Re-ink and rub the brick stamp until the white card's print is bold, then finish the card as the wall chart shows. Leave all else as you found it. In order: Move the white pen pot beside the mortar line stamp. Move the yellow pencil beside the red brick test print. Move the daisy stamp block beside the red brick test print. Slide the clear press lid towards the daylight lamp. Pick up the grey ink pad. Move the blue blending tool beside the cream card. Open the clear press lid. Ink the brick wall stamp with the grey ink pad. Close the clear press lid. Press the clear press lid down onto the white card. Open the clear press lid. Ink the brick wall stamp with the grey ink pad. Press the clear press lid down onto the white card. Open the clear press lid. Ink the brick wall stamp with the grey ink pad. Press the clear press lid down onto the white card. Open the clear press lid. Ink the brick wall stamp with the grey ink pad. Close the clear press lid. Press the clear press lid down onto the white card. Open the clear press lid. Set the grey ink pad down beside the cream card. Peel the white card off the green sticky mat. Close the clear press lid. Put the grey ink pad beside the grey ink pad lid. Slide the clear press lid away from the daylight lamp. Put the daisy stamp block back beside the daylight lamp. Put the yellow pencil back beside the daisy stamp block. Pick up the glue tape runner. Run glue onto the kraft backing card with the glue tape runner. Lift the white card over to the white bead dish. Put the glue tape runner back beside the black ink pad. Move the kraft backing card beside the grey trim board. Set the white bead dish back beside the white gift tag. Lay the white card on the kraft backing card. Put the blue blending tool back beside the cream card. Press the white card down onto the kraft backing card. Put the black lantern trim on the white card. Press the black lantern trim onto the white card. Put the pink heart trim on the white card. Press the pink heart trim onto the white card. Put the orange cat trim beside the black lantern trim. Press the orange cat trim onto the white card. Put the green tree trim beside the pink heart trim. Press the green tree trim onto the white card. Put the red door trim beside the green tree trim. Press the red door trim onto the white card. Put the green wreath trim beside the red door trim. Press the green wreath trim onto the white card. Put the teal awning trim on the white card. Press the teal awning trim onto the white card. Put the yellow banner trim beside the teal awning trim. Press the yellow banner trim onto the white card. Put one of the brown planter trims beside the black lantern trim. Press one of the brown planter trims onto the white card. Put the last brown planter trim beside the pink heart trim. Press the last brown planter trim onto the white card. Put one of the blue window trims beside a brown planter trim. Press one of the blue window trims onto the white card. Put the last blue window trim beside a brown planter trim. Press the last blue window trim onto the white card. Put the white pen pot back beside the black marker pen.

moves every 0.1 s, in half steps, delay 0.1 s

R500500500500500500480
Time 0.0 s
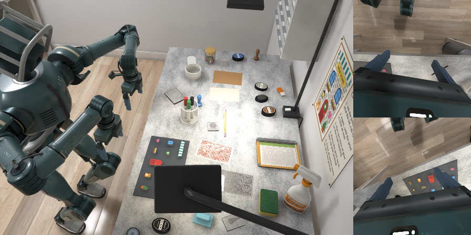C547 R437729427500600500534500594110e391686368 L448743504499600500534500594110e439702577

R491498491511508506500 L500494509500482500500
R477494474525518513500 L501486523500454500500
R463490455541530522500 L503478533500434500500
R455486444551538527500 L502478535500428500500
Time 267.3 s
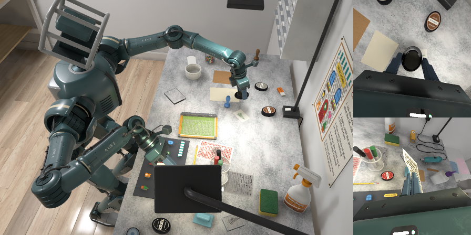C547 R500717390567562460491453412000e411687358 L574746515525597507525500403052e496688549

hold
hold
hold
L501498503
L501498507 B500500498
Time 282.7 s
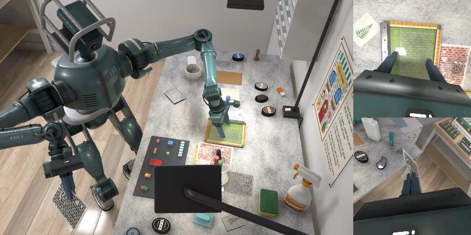C547 R415717366526562426437453438000e326687399 L555768478533594487463500407076e528698557

L542510493498500495500
L542510493498500495500
L542510493e503496486
L544510494499500497500e503496486
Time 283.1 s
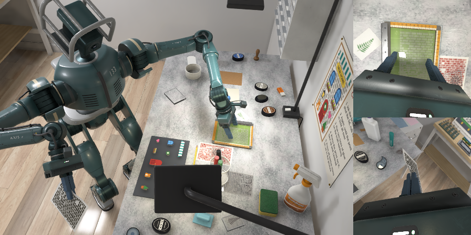C547 R415717366526562426437453438000e326687399 L563768477537592486463500407076e528698555

L544510494498500495500e503500486
L542510493498500495500e503502486
L540510494498500495500e503502486
L537510495
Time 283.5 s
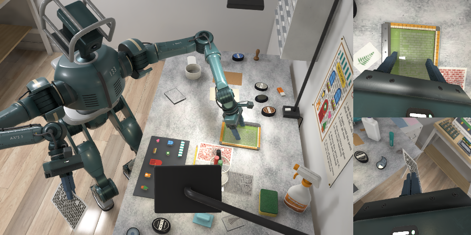C547 R415717366526562426437453438000e326687399 L572768475540590484463500407076e529698552

L524510497
hold
hold
hold
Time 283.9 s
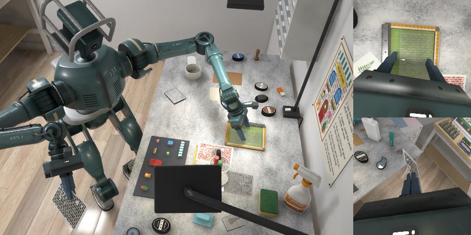C547 R415717366526562426437453438000e326687399 L575768474541590484463500407076e529698551

hold
L520510497499498497500
L538510493
L545510488498500495500
L545510488
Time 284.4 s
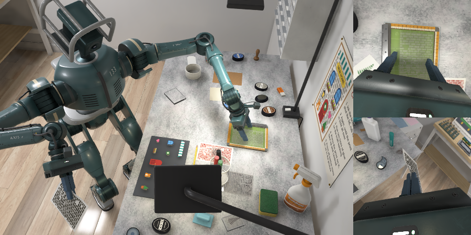C547 R415717366526562426437453438000e326687399 L580768473543589484463500407076e530698548

L544510485498500495500
L545510483498498495500
L541510479498498495500
L539510478498498495500
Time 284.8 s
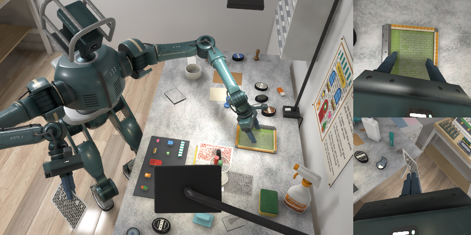C547 R415717366526562426437453438000e326687399 L589768470546587482464500407076e531699542

L538510475498496495500
L537510472
L535510469500496496500
L531510467498496495500
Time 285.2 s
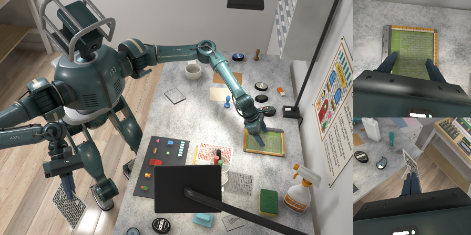C547 R415717366526562426437453438000e326687399 L597768464550585482465500406076e531701534

L526510464498496495500
L522510459499496497500
L518510457499496497500
L515510458500496496500
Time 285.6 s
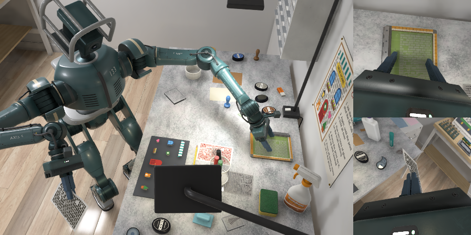C547 R415717366526562426437453438000e326687399 L602767457554583483468500405076e530703523

L514510460500498496500
L513510464499498497500
L506510476
L501508489
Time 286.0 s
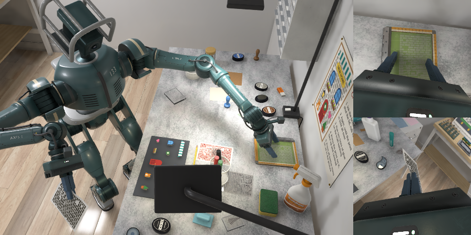C547 R415717366526562426437453438000e326687399 L605767449556581483470500404076e528706515

L497494496
L492476498502500501494
L474460502503498506500e501462514
L452458506507498513500
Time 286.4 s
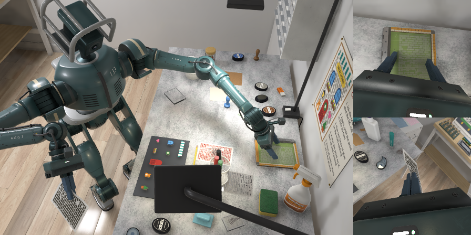C547 R416717366526562426437453438000e326687399 L604764449556581484471501404070e528702516

L433458507509498518500
L424458512509498521500
L424458512509498521500
L432464509509500518500
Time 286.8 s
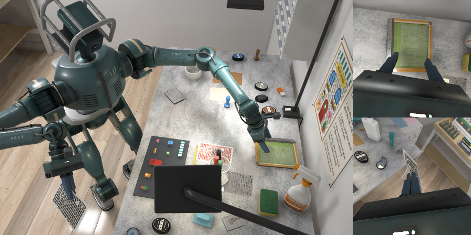C547 R415717366526562426437453438000e326687399 L590755450546588489472503404070e529694521

L445474505506500514500
L461480504506500510500
L480490503503500506500
hold
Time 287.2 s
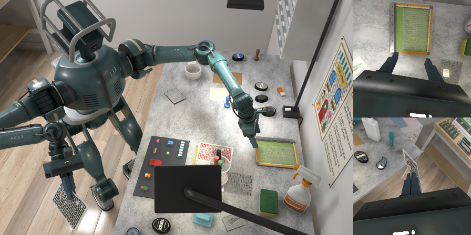C547 R415717366526562426437453438000e326687399 L580750451538592493471505404070e528691523

hold
L500500500
hold
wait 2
L475504500501494507500
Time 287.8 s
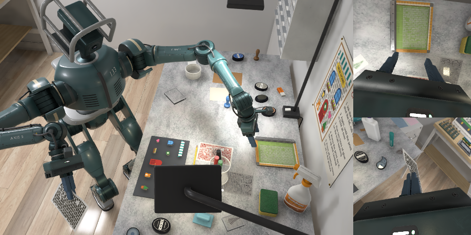C547 R415717366526562426437453438000e326687399 L579750451537593493471504404070e528691523

L447508501500488513500
L420512501500482521500
L404514501500478525500
L396516499501476528500
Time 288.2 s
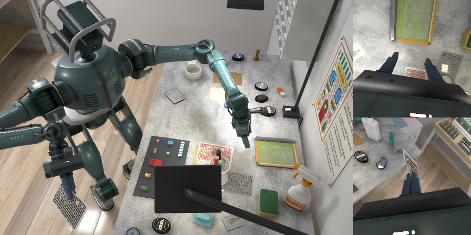C547 R415717366526562426437453438000e326687399 L567752452527596497481502402070e528690524

L395516501501476528500
L402514500501478528500
L412512499500480525500e499496502
L430510499500484521500e500498500
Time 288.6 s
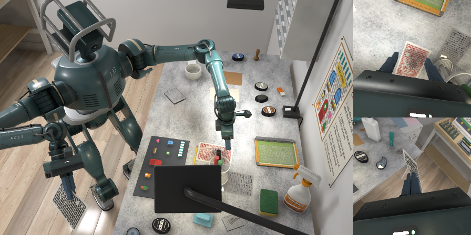C547 R415717366526562426437453438000e326687399 L546755451508600500497500400070e529690525

L450506501500490513500
L475504500501494507500
hold
L500500500
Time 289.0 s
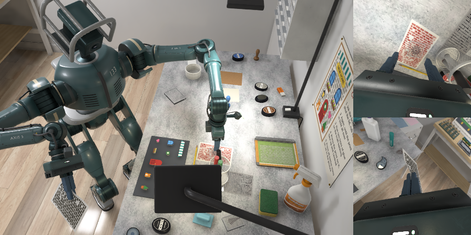C547 R415717366526562426437453438000e326687399 L537756451500600500504500400070e529691525

hold
hold
hold
L505526491
L510550485499502502500
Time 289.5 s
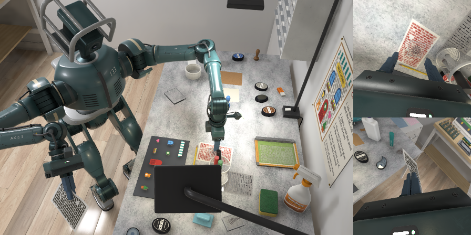C547 R415717366526562426437453438000e326687399 L537757451500600500504500400070e529691524

L509560487
L506550489498502499500
L503544495
L501536498
